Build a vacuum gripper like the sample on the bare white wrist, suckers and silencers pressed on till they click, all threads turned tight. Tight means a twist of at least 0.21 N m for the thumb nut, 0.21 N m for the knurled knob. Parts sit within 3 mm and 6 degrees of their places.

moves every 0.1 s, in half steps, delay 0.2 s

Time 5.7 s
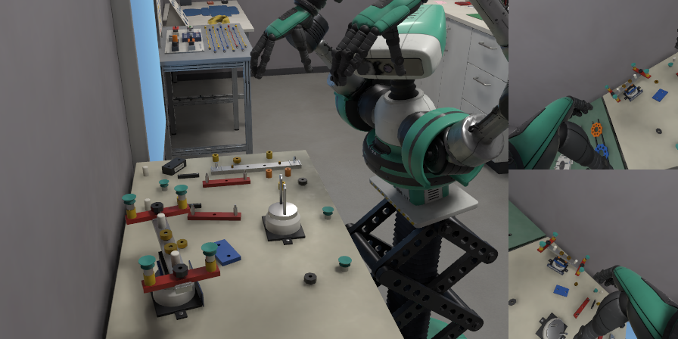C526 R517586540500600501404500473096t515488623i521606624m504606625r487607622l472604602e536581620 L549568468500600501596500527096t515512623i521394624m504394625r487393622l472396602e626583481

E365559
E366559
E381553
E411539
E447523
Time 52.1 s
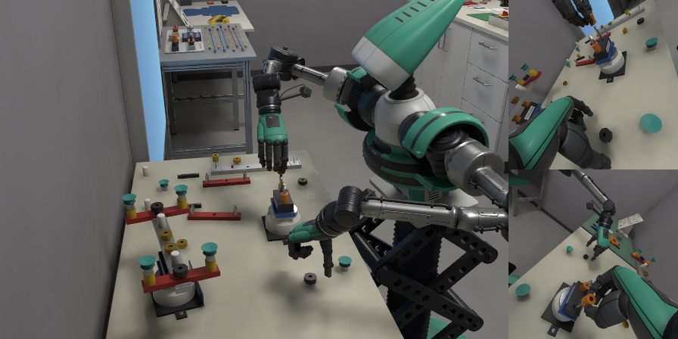C526 R515656564502600497511497401009t515533624i522560626m504553624r488551622l473553610e521618672 L530686499501600501571500430050t515499625i515411626m506456574r490460566l479461559e626634459

R502508500i498484494m500500501 Lt500496500i500504500
R500508500 Lt500497500i500503500
R500506500 Lt500498500
hold
Lt500499500i500503500
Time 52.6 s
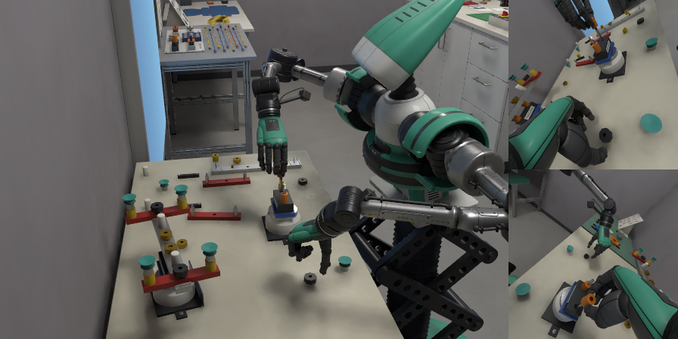C526 R515659564503600497511496401009t515533624i521561626m504553625r488551622l473553610e521619673 L530686498501600501571500430035t515488625i515420626m506456574r490460566l479461559e626634459

Lt501494499i501508499m500500498r500499499l500500499
Lt500499500i500502500m501500500r500499500l500500501
R500508500 Li500498500m500500501l500500501
R500522500 Lm500500501r500500501
R502538500
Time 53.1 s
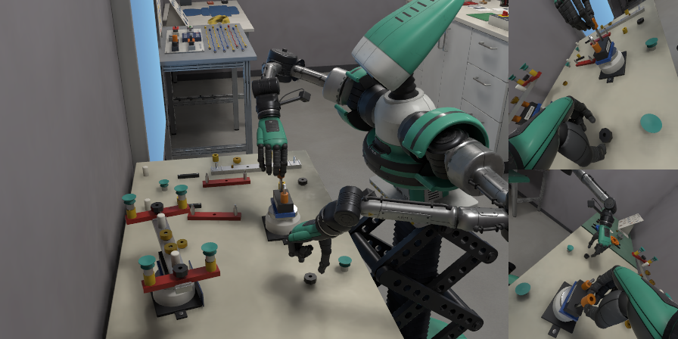C526 R515659564503600497511496401009t515533624i521561626m504553625r488551622l473553610e521619673 L530686499501600501571500430027t515483624i516426625m506457573r490460565l479461559e626634459

R502548502e500512504 Li500499500
R500544502
R500530500
R500516500
R500506500
